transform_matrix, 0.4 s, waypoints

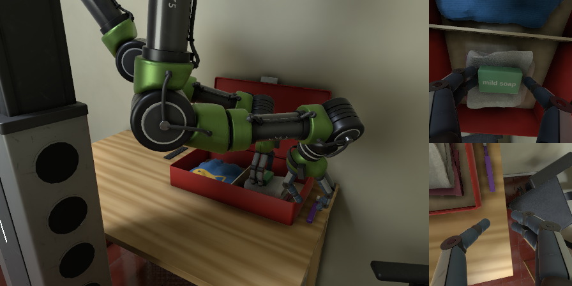R 351 -355 117, 25 -11 -96, 10 -99 14, 36, tips 0 -27 146, 12 26 147, -12 26 147. L 480 -159 65, -1 0 -100, 99 12 -1, 81, tips 0 49 145, 12 -49 146, -12 -48 147. Base. Camera -294 -544 527, 74 56 -39, 61 -79 2
right matrix: 0.962 0.100 0.255 0.351 0.132 -0.985 -0.109 -0.355 0.240 0.138 -0.961 0.117; gripper: 0.036; thumb: 0.000 -0.027 0.146; index: 0.012 0.026 0.147; middle: -0.012 0.026 0.147
left matrix: -0.123 0.992 -0.013 0.480 0.992 0.123 0.000 -0.159 0.001 -0.013 -1.000 0.065; gripper: 0.081; thumb: 0.000 0.049 0.145; index: 0.012 -0.049 0.146; middle: -0.012 -0.048 0.147
base: 0.000 0.000 0.000

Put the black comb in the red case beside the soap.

right matrix: 0.962 0.100 0.255 0.351 0.132 -0.985 -0.110 -0.355 0.240 0.139 -0.961 0.117; gripper: 0.035; index: 0.012 0.027 0.147
left matrix: -0.126 0.992 -0.014 0.480 0.992 0.126 0.000 -0.157 0.001 -0.014 -1.000 0.084; gripper: 0.088; thumb: 0.000 0.054 0.145; index: 0.012 -0.053 0.146; middle: -0.012 -0.054 0.147
